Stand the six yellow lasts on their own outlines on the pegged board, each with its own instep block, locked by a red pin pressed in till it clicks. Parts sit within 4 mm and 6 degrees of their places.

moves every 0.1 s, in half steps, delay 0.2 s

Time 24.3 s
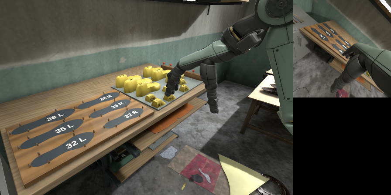C529 R527551350500600500426500567115t519487648i527625649m505626650r484626645e599563313

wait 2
Ri501500500m501500500r500488501
Ri502500500m502500500r500451492
Ri503500500m502500500r502430465
Rm502500500r503441438
Rr503473446
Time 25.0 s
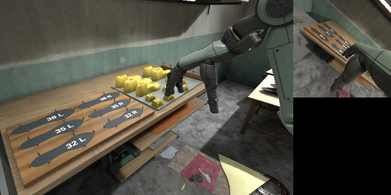C529 R527551350500600500426500567115t519487648i529625649m507626650r483575635e599563313

Rr501495471
Rr500500491
hold
R500494500r500500499
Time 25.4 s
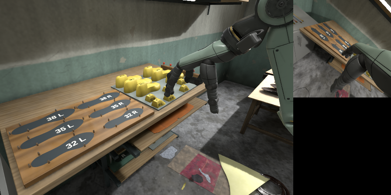C529 R527551350500600500426500567115t519487647i530625649m508626650r486548581e599563313

R500480500e500482500
R500464500e500464500
R500452500e498454501
R502450499e496454501
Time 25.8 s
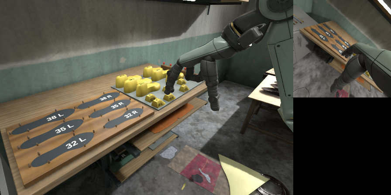C529 R527547350500600500426500567115t519487647i530625649m508626650r487548580e599559313

R500456500e498458501
R498462501e502462499
R500474500e506468498
hold
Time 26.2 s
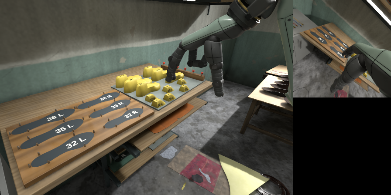C529 R527537350500600500426500567115t519487647i530625649m508626650r487548580e598550313

hold
hold
hold
hold
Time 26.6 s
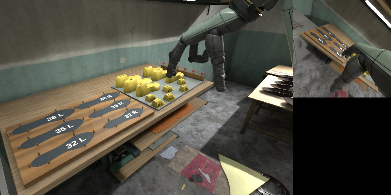C529 R527536349500600500426500567115t519487647i530625649m508626650r487548580e599548313

R493514495500492500500t500502501i500495501m500498500
R484532490500484500500t500506501i500492501m500494500
R473554487500476500500t500509501i500490500m500491500
R463568482500468500500t500511501i500490500m500490500
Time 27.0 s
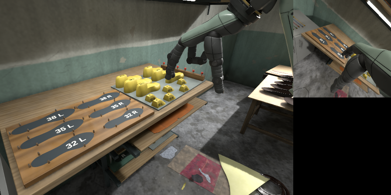C529 R525539348500600500422500563114t520489648i530620650m508623650r487548580e600549313

R458580478500462500500t500509501i500490500m500489500
R456582477500460503500t500506500i500490500m500489500
R460576479500464503500t500503499i500489500m500489500
R467564483500470503500t500502498i500489500m500489500
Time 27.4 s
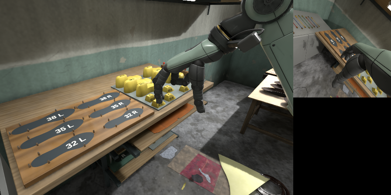C529 R516556344501600500408501539087t520502651i530606650m508609650r487548580e605555311

R475548487500478503500t500506499i500495500m500489500
R484530490498486501500t500509500i500496500m500495500
R490516495498492501500t500510500m500496500
R496506498500496503500t500505500i501500500m500499500
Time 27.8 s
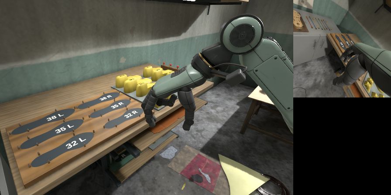C529 R511567341501600500403501523070t520508649i530597650m508597650r487548580e607557310

R500502500t500508500i500495500m500494499r500500499
Rt499500500i500499500m500499500r500501500
Rt500502500
Rt500502500r500500501
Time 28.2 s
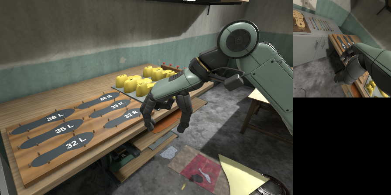C529 R510568340500600500402500521060t519515649i531594650m508594650r486549580e607557310

hold
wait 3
B503500506
B507500515
B512500526
